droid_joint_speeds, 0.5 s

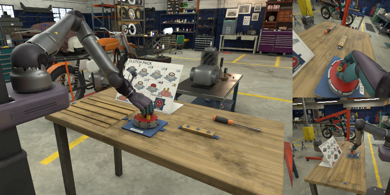R joints -26 68 -46 117 -6 -18 111, 504 -191 60, 43 4 -90, 10 -99 1, 9, tips 15 30 124, 16 62 126, 7 45 63, -10 43 55, -22 42 51. Torso joints 797. Base. Camera -244 -780 489, 73 59 -34, 63 -78 0

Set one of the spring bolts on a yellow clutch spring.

[0.00, 0.00, 0.00, 0.00, 0.00, 0.00, 0.00, 0.84, 0.000, -0.006, 0.000, -0.002, 0.009, -0.001, -0.002, -0.002, 0.016, 0.001, -0.004, 0.016, 0.002, -0.005, 0.011, 0.000, 0.000, 0.000, 0.000]
